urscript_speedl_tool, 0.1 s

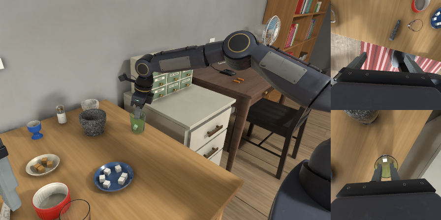R -95 445 763, -17 98 12, 22 -8 97, 22. L -200 209 113, 0 100 0, 55 0 84, 110. Base. Camera 529, 2 48 88, 100 -4 0

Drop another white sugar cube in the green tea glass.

speedl(in_tool([0.024, 0.001, -0.116, 0.00, -0.01, 0.04]), a=5) # right
rq_move(204) # right
speedl(in_tool([0.000, 0.000, 0.000, 0.00, 0.00, 0.00]), a=5) # left
rq_move(0) # left
set_base([0.000, 0.000, 0.00])
